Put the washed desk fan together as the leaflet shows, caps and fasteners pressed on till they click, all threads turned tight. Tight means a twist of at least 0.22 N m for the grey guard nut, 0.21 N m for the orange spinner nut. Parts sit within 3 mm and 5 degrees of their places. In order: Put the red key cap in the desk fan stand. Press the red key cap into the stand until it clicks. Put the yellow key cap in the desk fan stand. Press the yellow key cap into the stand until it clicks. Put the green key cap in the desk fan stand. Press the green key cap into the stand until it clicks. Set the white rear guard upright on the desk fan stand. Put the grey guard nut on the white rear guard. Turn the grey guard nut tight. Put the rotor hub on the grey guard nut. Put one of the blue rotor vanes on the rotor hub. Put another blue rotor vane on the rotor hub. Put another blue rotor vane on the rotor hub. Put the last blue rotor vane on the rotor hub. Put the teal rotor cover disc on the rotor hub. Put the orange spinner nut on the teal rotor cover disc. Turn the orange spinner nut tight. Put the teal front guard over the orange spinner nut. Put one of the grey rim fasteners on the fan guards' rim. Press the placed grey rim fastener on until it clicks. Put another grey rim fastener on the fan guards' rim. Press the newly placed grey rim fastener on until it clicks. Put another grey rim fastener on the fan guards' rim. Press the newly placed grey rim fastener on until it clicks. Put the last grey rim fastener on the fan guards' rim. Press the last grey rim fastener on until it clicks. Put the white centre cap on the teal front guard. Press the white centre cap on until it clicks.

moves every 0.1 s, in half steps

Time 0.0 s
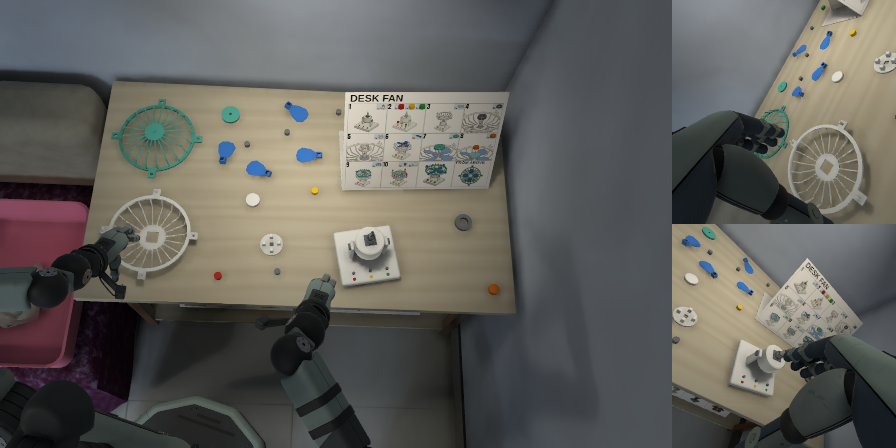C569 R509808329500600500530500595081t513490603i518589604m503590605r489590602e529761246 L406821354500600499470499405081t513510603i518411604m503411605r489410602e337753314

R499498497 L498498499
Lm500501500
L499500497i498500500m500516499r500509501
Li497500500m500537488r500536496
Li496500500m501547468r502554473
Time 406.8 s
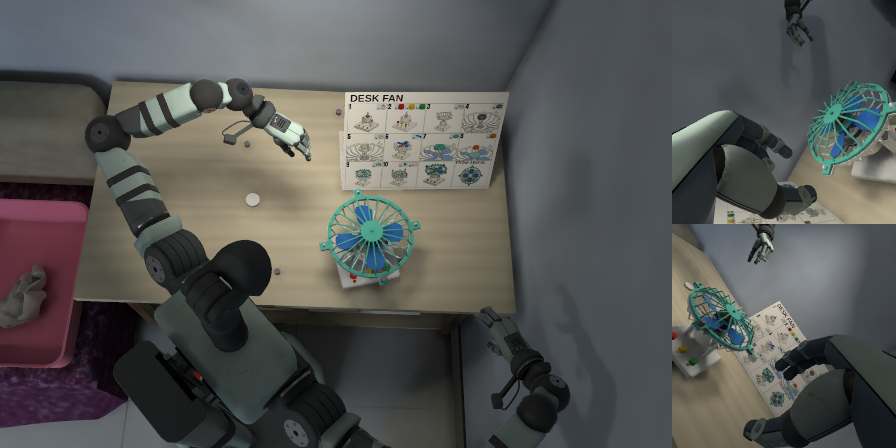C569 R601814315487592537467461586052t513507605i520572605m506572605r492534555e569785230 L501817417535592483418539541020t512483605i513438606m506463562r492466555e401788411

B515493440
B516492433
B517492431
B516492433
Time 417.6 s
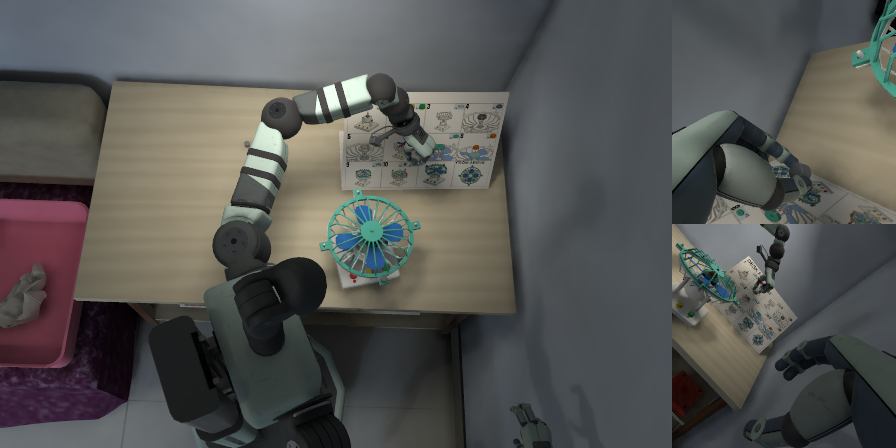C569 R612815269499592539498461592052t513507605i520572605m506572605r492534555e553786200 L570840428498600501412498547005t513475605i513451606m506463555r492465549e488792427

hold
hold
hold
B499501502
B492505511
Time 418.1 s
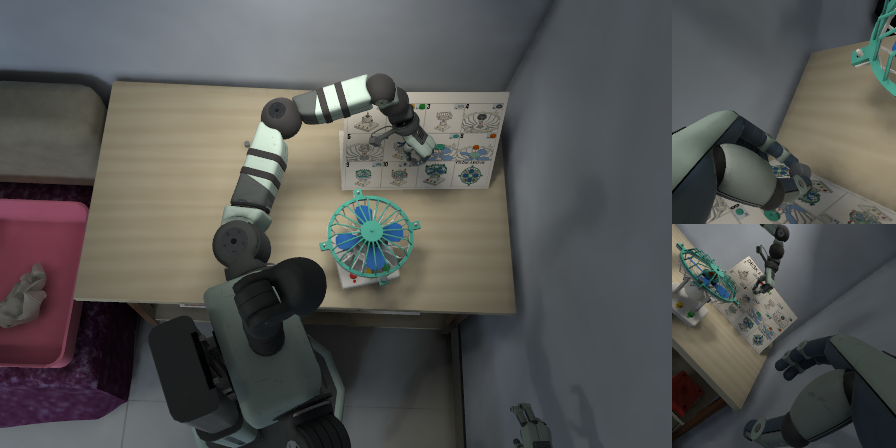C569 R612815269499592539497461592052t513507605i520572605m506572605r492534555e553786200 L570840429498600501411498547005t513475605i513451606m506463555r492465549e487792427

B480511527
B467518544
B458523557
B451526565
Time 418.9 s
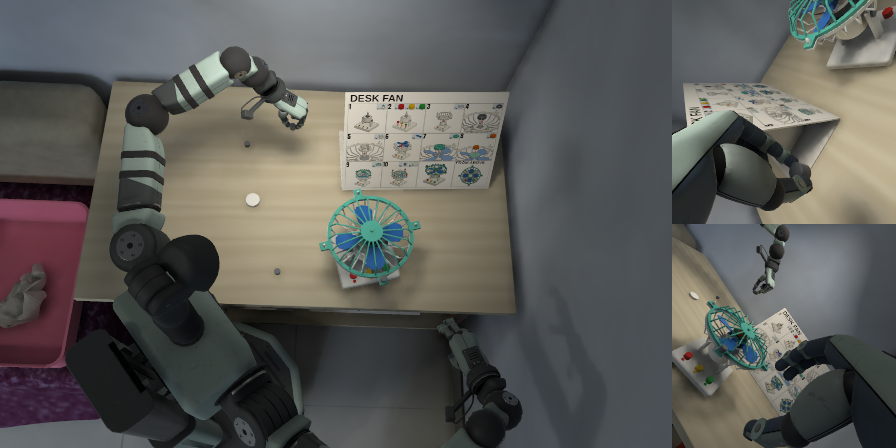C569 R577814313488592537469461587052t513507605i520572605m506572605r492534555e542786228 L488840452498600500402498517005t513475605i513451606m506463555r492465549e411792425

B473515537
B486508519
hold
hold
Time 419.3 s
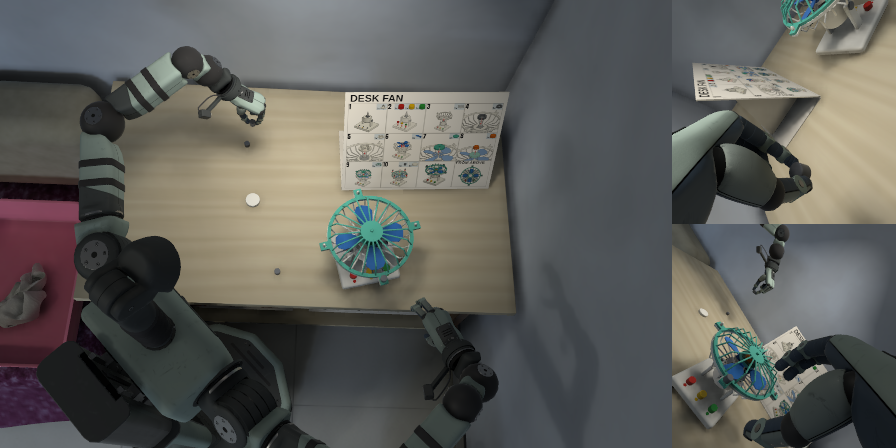C569 R567814320485592536463461584052t513507605i520572605m506572605r492534555e539785235 L469840453499600500401499510005t513475605i513451606m506463555r492465549e394792421

hold
hold
hold
hold
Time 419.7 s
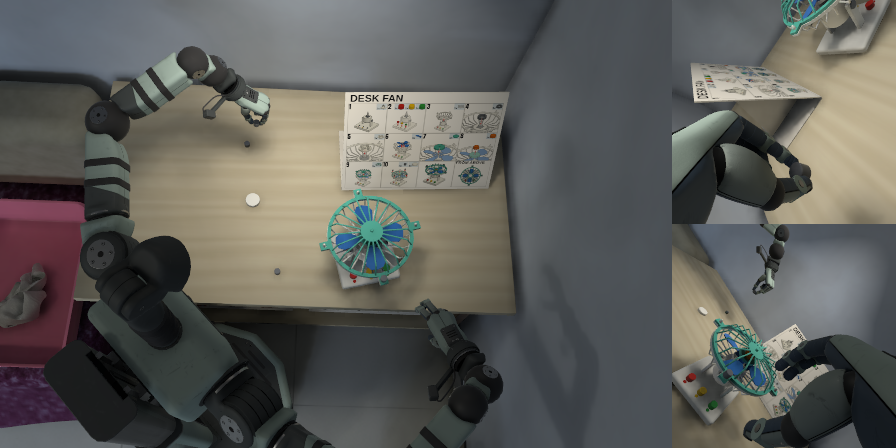C569 R569815320485592536464461584052t513507605i520572605m506572605r492534555e539786234 L471840453498600500401498510005t513475605i513451606m506463555r492465549e394792421

hold
hold
hold
hold
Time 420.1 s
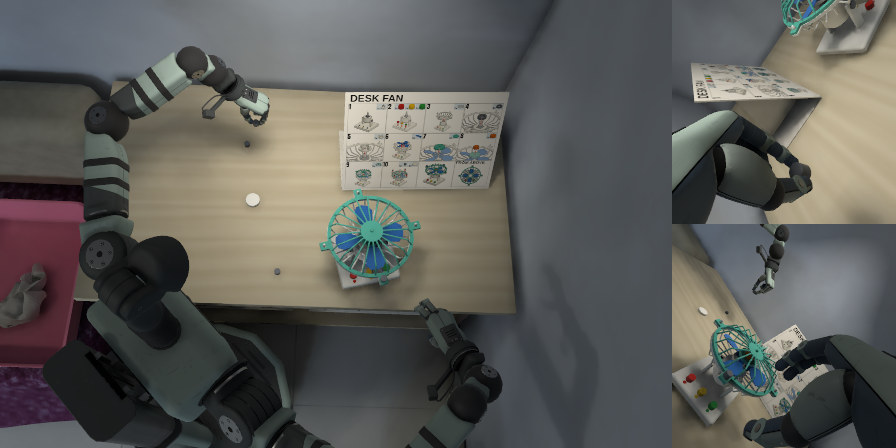C569 R569815320485592536464461584052t513507605i520572605m506572605r492534555e539786234 L470840453498600500401498510005t513475605i513451606m506463555r492465549e394792421

L522496480
L551494463
L577494447
L593494437
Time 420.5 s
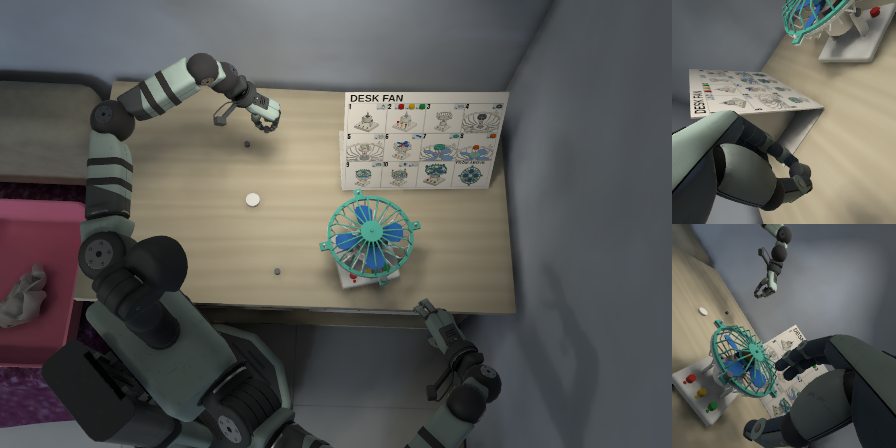C569 R568815320485592536463461584052t513507605i520572605m506572605r492534555e539786234 L480839447498600500401498510005t513475605i513451606m506463555r492465549e399791422

L598494433
L598494433e580500496
L598494433
L598496433
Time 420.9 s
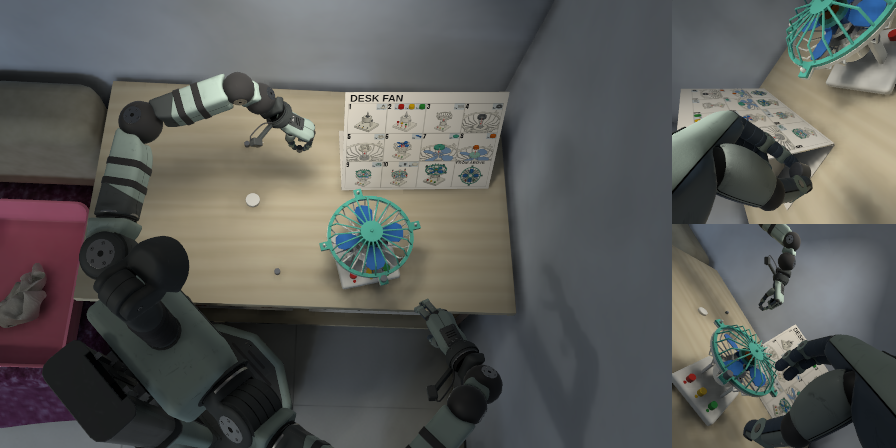C569 R568815320485592536464461584052t513507605i520572605m506572605r492534555e539786234 L501838433498600500401498510005t513475605i513451606m506463555r492465549e415791421

L598498433
L596500432500498500500
L594502436
L585506442e586502459
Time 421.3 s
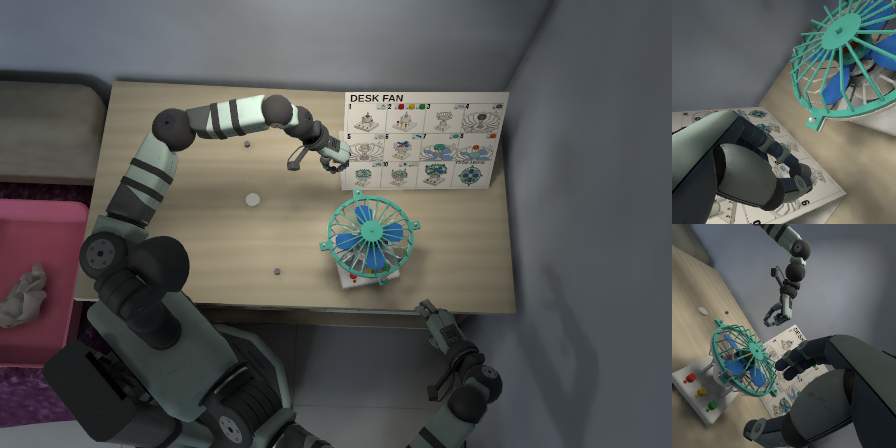C569 R569815320485592536464461584052t513507605i520572605m506572605r492534555e539786234 L522839419497600500401497510005t513475605i513451606m506463555r492465549e434788415

L566508454e569512465
L544510466e550510472
L527508479
L515508488
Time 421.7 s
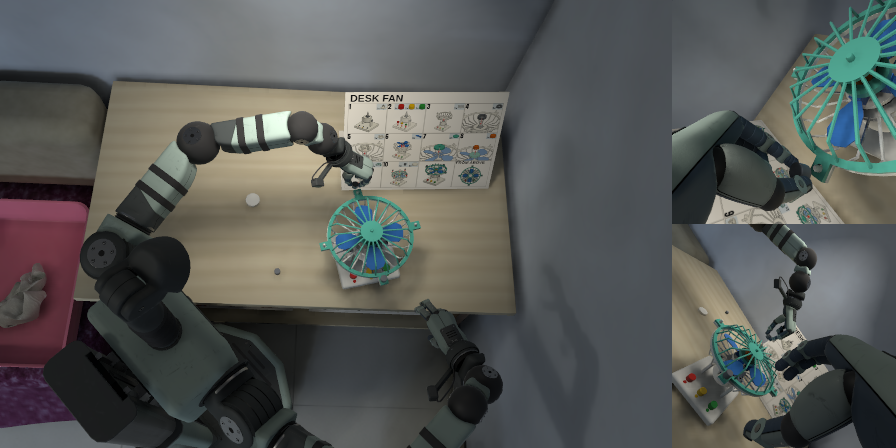C569 R569815320485592536464461584052t513507605i520572605m506572605r492534555e539785234 L534841411497600500400497510005t513475605i513451606m506463555r492465549e445789409

L506508494
L501508498
L498504499
hold
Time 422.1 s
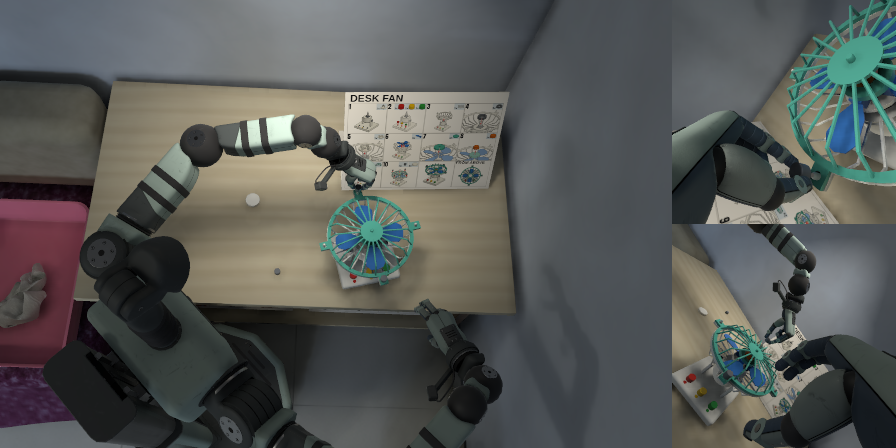C569 R569815320485592536464461584052t513507605i520572605m506572605r492534555e539786234 L535842411498600500400498510005t513475605i513451606m506463555r492465549e446790408

hold
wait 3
L494498501t500492498
hold
hold
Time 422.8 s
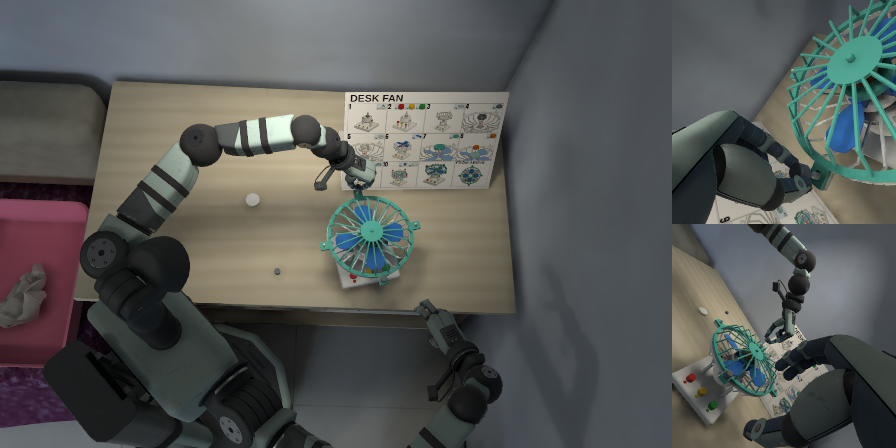C569 R569815320485592536464461584052t513507605i520572605m506572605r492534555e539785234 L535842411498600500400498510005t513475605i513451606m506463555r492465549e446790408

L496498500
hold
hold
L498504499499500497500
L500508500500500496500
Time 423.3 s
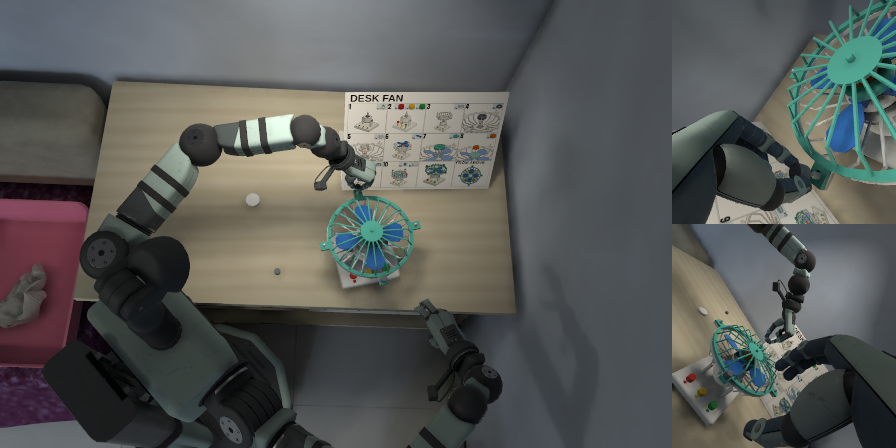C569 R569815320485592536464461584052t513507605i520572605m506572605r492534555e539785234 L535842411498600500400498510005t512475605i513451606m506463555r492465549e445791408

L500510500
L498510499
L497510498
L496508500
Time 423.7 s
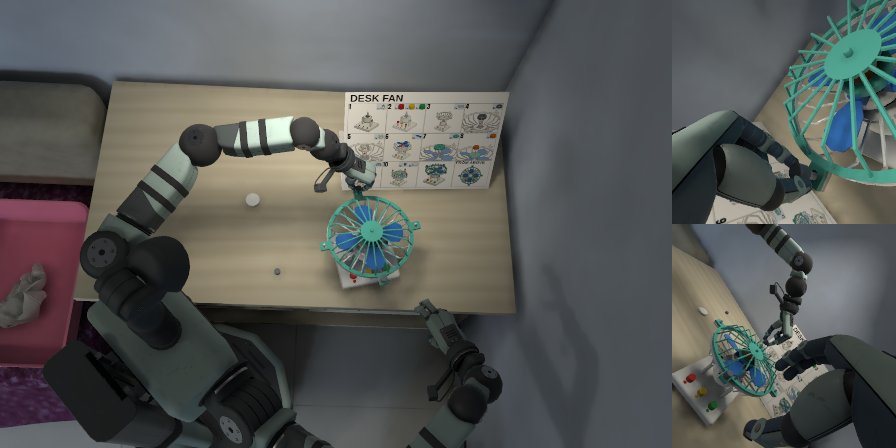C569 R569815320485592536464461584052t513507605i520572605m506572605r492534555e539785234 L536845411499600500400499510005t512475605i513451606m506463555r492465549e445792409

L496510500
L496512500
L496510500
L497506501
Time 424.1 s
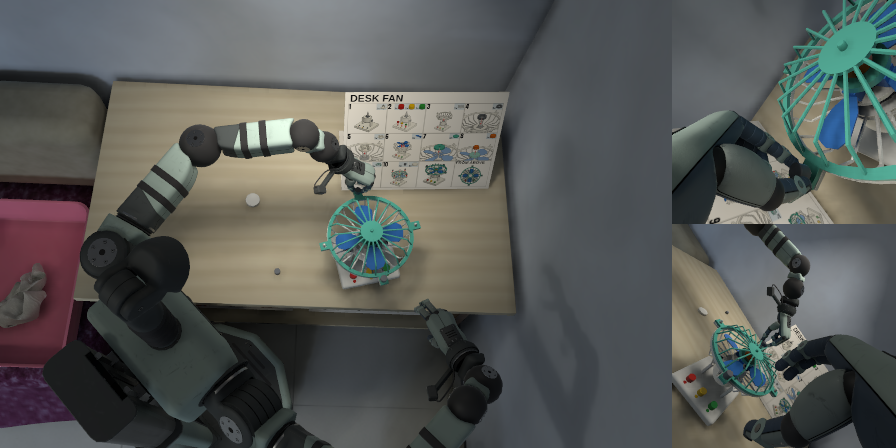C569 R568815320485592536464461584052t513507605i520572605m506572605r492534555e539785234 L536847411500600500400499510005t512475605i513451606m506463555r492465549e445793409

hold
L497500498
hold
hold
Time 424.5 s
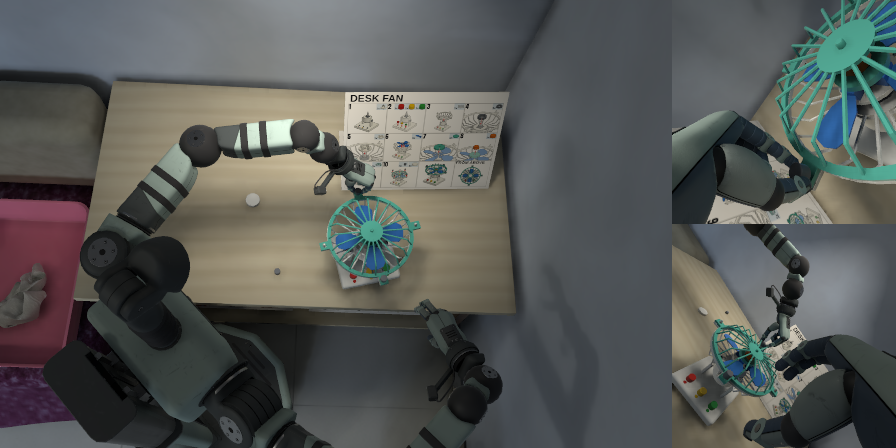C569 R569815320485592536464461584052t513507605i520572605m506572605r492534555e539785234 L536848411499600500400499510005t512475605i513451606m506463555r492465549e445794409

Lt501494498i501506498
Lt500498500i500502500
Lt500501500i500499500
hold
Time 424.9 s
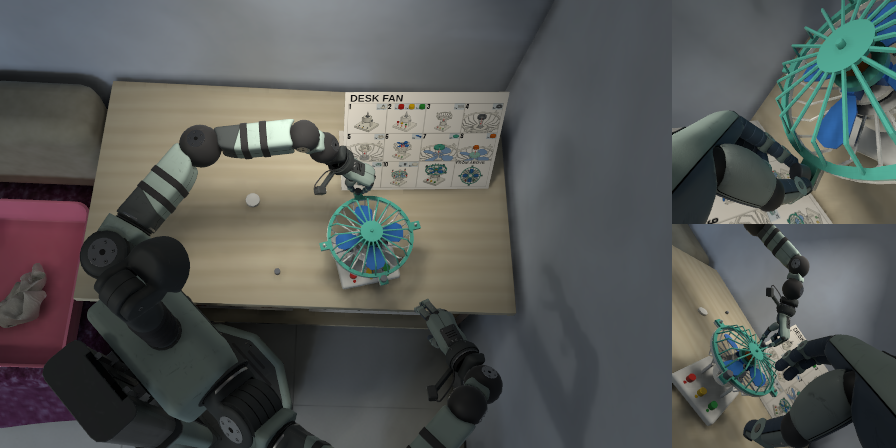C569 R569815320485592536464461584052t513507605i520572605m506572605r492534555e539785234 L536848411499600500400499510007t512476605i513450606m506463555r492465549e445794409

Lt500501500
Lt500501500i500499500
Lt500503500i499497500
Lt500505500i499492499m500500502r500501502
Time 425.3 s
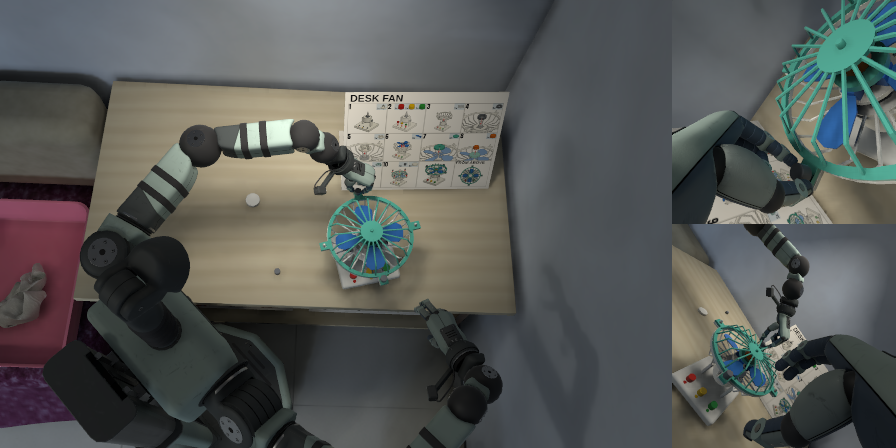C569 R569815320485592536464461584052t513507605i520572605m506572605r492534555e539785234 L536848411499600500400499510010t512478605i513448606m506463555r492465549e445794409

Lt500503499i499494499m500500504r500501504
Lt501500499i500496499m500500504r500501505
Lt500498500i500499500m500500504r500500504
L497490501t500498500m500501503r500500503
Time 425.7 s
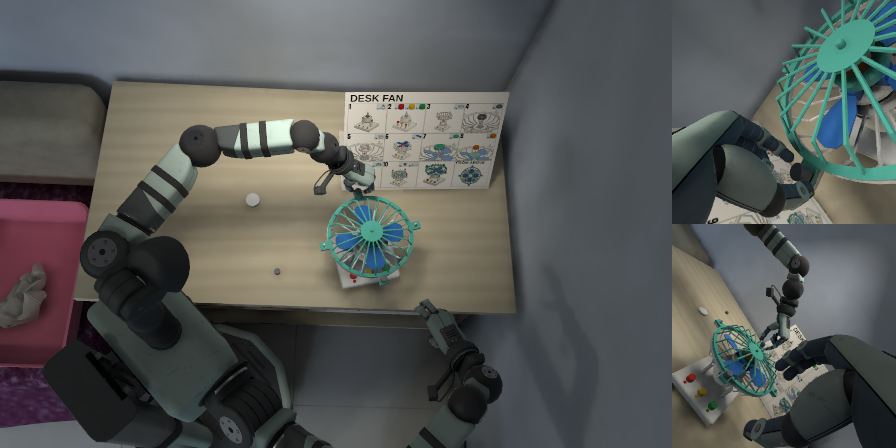C569 R569815320485592536464461584052t513507605i520572605m506572605r492534555e539785234 L536848411499600500400499510014t512479604i512443605m506464560r492466554e445794409

L496482500t500498500i500501500m500500502
L496480500m499500502
L493484500
L484492499
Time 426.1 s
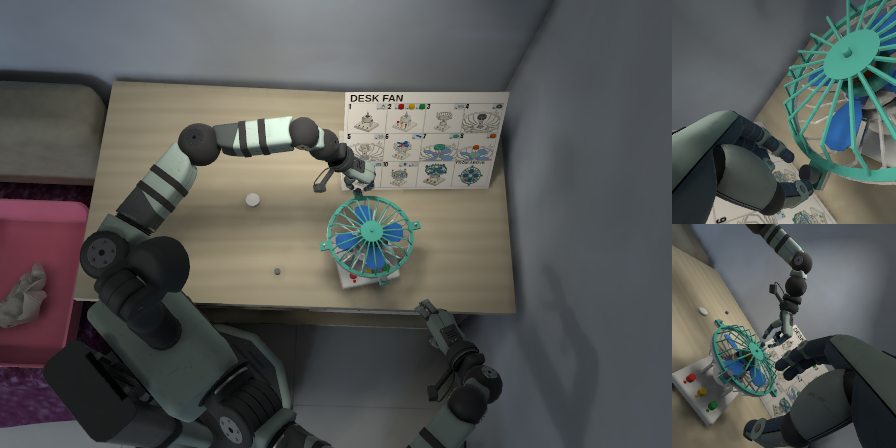C569 R569815320485592536464461584052t513507605i520572605m506572605r492534555e539785234 L535844411499600500400499510012t512478604i513443605m505464562r492466555e445792409

L474498500
L472502504
L476502504
L486502501
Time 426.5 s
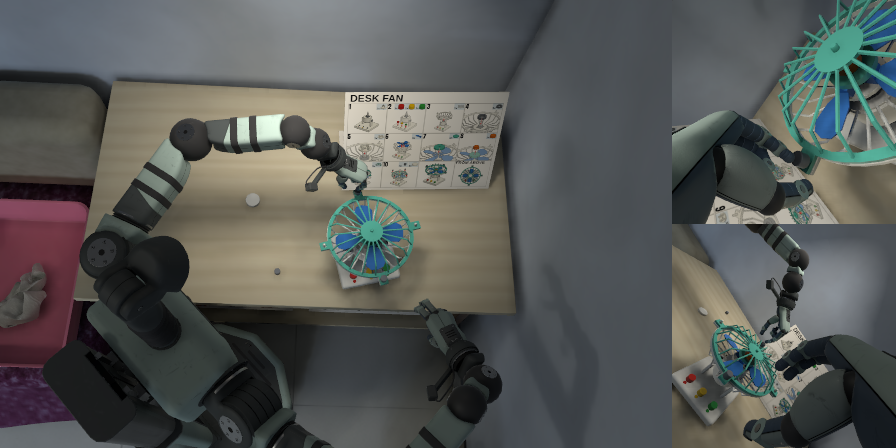C569 R568815320485592536463461584052t513507605i520572605m506572605r492534555e539785234 L530845411500600500400500510012t512478604i513443605m505464562r492466555e440792412

hold
hold
hold
L497502501
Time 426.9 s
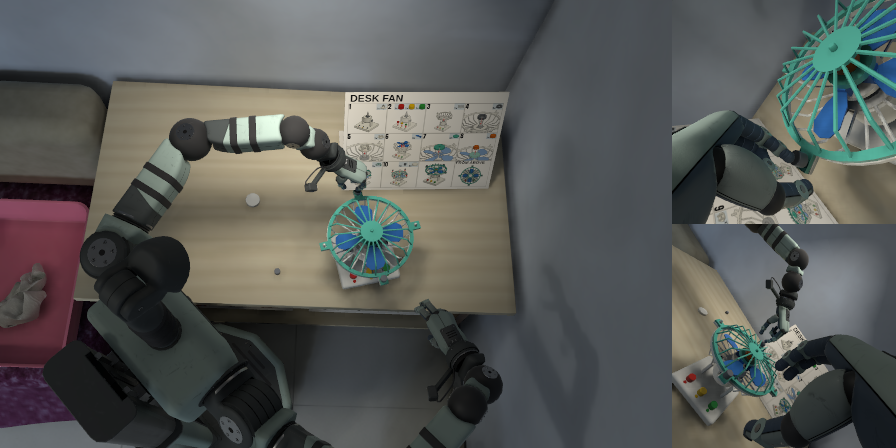C569 R569815320485592536464461584052t513507605i520572605m506572605r492534555e539785234 L530845411499600500400499510012t512478604i513443605m505464562r492466555e439792412

L497506501
L497512501
L497516501
L496520500
